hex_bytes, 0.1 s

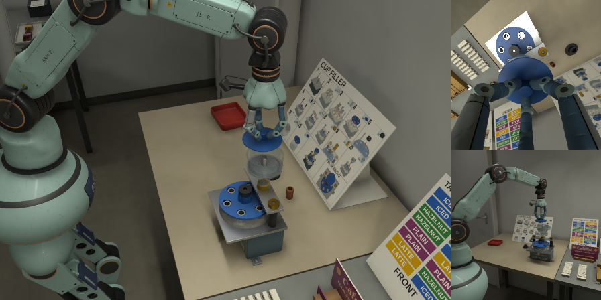R 77 600 819, 0 100 0, 72 0 70, 15, tips 0 -16 146, 13 7 146, -13 8 146. Base. Camera 1727, -1 62 78, 100 2 0

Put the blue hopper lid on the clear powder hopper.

7DD7F6852800800800FE5800800800800800800800800800800800800
